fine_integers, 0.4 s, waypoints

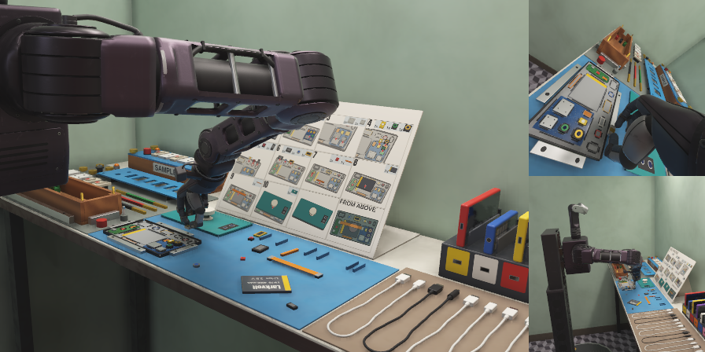R 441 64 25, -1 -4 -100, 24 97 -4, 5, tips 15 27 90, 16 51 91, 5 38 54, -9 35 48, -18 35 44. Base. Camera -247 -711 387, 74 63 -24, 65 -76 3
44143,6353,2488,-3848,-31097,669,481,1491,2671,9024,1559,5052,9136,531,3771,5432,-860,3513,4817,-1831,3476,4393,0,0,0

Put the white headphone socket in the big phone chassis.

42918,8152,1304,-967,-31369,21,0,1557,3102,8903,1560,4739,9035,533,3772,5423,-889,3446,4878,-1801,3482,4403,4,2,6
